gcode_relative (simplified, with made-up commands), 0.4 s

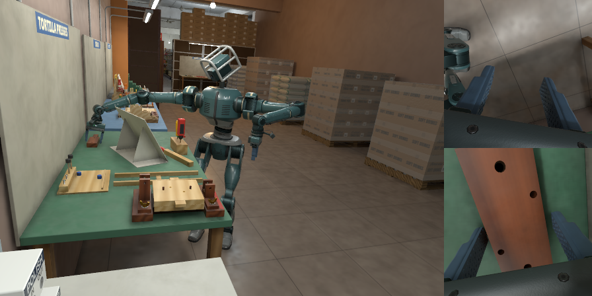R 380 -755 822, 14 -12 -98, 49 -85 17, 77. L 396 316 892, 1 -1 -100, 100 -4 1, 56. Base. Camera 1939 485 1387, -93 -22 -29, -25 96 8

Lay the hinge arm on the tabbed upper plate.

T1 G91 G1 X0.1 Y-0.1 Z-0.3 A0.0 B0.0 C0.0 S47.7
